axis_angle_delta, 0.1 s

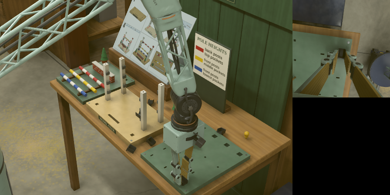R 669 -301 826, 0 0 -100, -100 0 0, 23. Camera -106 -1128 1938, 50 66 -56, 80 -60 -1

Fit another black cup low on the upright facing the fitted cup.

position: 0.0 0.0 0.3; rotation: -0.01 -0.57 -0.82 0.1; gripper: 0.0
